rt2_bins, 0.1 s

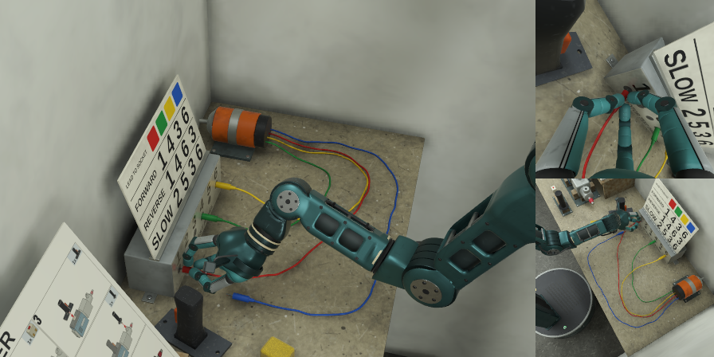R 602 -188 880, 73 -28 -63, -1 -92 39, 6, tips 0 -9 149, 12 7 152, -10 6 151. Camera 490 831 2063, -1 -73 -69, -100 0 1

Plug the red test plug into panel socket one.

0 131 128 129 128 128 128 214 128 128 128 128 128 128 128 128 128
